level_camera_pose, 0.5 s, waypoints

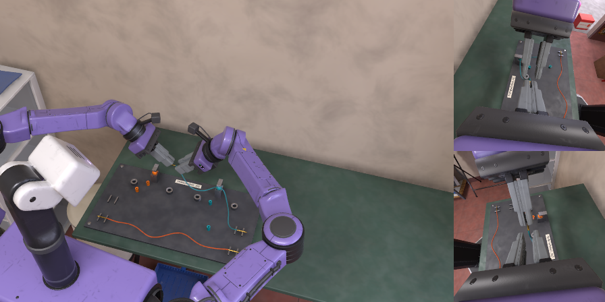R -93 1041 907, -68 71 18, 26 0 97, 18. L -135 1032 919, 69 70 -18, -26 1 -97, 2. Base. Camera 1196, 3 73 68, 100 -4 0
R477760477432571518526500597018 L466758480569570482474501403002 B500500500

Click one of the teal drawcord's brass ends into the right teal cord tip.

R473762478432571518526500596018 L466758480568571482474500403000 B500500499
